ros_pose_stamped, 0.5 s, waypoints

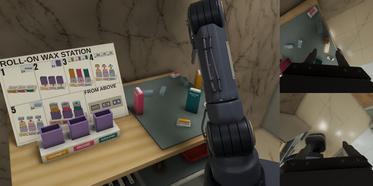R 434 -296 256, 0 0 -100, 0 -100 0, 110. L 511 313 170, 0 0 -100, 26 -97 0, 64. Base. Camera -472 318 595, 81 23 -54, 29 -96 3
right_pose: {position: {x: 0.4342, y: -0.2964, z: 0.2561}, orientation: {x: 1.000, y: 0.000, z: -0.001, w: 0.000}}
right_gripper: {position: 0.1100}
left_pose: {position: {x: 0.5108, y: 0.3126, z: 0.1696}, orientation: {x: -0.991, y: -0.130, z: -0.001, w: 0.002}}
left_gripper: {position: 0.0635}
base: {forward: 0.0000, left: 0.0000, turn_left: 0.000}

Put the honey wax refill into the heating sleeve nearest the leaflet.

right_pose: {position: {x: 0.4343, y: -0.2962, z: 0.2561}, orientation: {x: 1.000, y: 0.000, z: -0.001, w: 0.000}}
left_pose: {position: {x: 0.5083, y: 0.3123, z: 0.1398}, orientation: {x: -0.992, y: -0.126, z: 0.000, w: 0.002}}
left_gripper: {position: 0.0455}
base: {forward: 0.0000, left: 0.0001, turn_left: 0.000}
